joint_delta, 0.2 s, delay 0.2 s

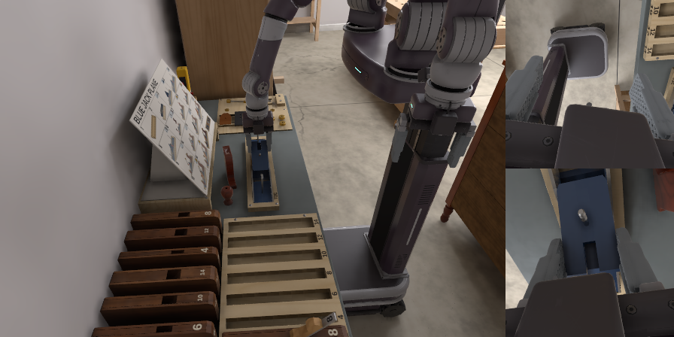R joints -32 63 21 72 0 25 -57, 437 47 98, -1 -1 -100, 100 -2 -1, 54. L joints 75 6 23 127 1 25 -2, 132 444 322, 0 -1 -100, 96 -28 0, 94. Torso joints 932. Base. Camera 479 946 716, -1 -79 -62, -100 5 -5

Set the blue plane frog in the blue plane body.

R500514499489501498499490 B500500500
